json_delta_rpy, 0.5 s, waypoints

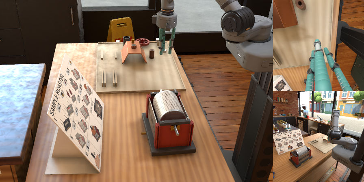R 415 -213 123, 0 2 -100, -80 -60 -1, 39. Base. Camera 743 1319 877, -10 -83 -54, -99 11 2

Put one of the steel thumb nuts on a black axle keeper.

{"arm": {"position": {"x": -20.8, "y": -111.9, "z": -21.4}, "rotation": {"roll": -0.6, "pitch": -0.2, "yaw": 32.7}}}
